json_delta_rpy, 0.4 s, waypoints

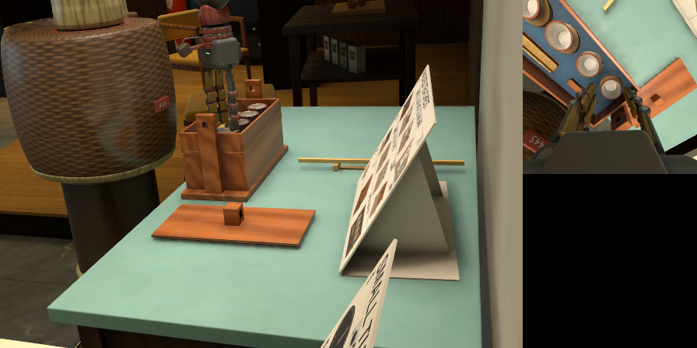R 377 -10 952, 1 -1 -100, 84 -55 1, 57. Base. Camera 1029 -1159 1313, -42 84 -35, 90 42 -9

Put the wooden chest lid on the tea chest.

{"arm": {"position": {"x": -0.8, "y": -2.2, "z": 72.6}, "rotation": {"roll": 0.2, "pitch": 0.2, "yaw": -0.9}}, "base": {"forward": -0.1, "left": 0.0, "turn_left": 0.0}}
